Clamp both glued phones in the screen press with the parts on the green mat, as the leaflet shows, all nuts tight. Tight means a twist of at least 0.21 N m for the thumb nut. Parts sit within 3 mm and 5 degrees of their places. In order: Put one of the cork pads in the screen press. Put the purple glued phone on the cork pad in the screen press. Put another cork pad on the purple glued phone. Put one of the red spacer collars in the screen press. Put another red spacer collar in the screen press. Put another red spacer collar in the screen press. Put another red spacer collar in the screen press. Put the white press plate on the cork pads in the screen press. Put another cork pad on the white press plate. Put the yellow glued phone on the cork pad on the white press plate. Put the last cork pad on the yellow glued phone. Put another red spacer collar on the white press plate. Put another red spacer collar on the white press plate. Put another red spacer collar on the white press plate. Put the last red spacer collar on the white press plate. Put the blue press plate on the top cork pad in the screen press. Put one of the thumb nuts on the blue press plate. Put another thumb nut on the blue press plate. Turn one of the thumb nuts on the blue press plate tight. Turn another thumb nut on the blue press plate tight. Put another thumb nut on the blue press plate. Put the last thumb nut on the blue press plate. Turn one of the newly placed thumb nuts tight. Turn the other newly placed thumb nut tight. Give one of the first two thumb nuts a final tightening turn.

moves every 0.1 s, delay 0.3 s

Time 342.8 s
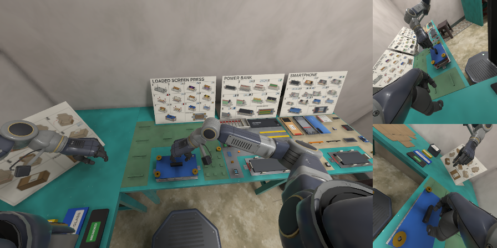C549 R499638314499600500400499491024t515520624i515574626m506543574r490540566l479539560e597595297 L411623305500600500403500474021t515479625i515428625m506457574r490460566l479461560e376555228

R547503524500496500500e514496487
R546507523500496500500e510497490
R544513522500496499500e506499492
R543517521500496499500e503500495
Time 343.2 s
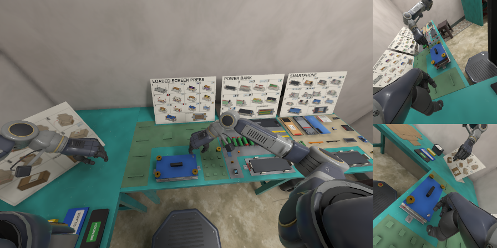C549 R520639325499600500401499484024t515520624i515574626m506543574r490540566l479539560e607594288 L411624305500600500403500474021t515479625i515428625m506457574r490460566l479461560e376555228

R540520520500496499500e501501498
R536520518501496499500e499501501
R528515513500497500500e498500502
R519510509500498500500
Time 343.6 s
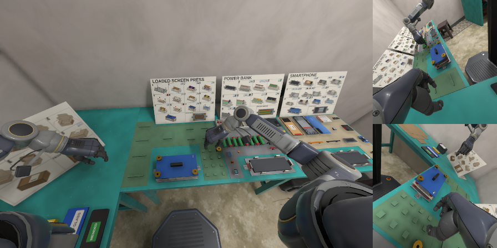C549 R540645335500600500402499478024t515520624i515574626m506543574r490540566l479539560e610593284 L411624305500600500403500474021t515479625i515428625m506457574r490460566l479461560e376555228

R511506505
R506503502
hold
hold
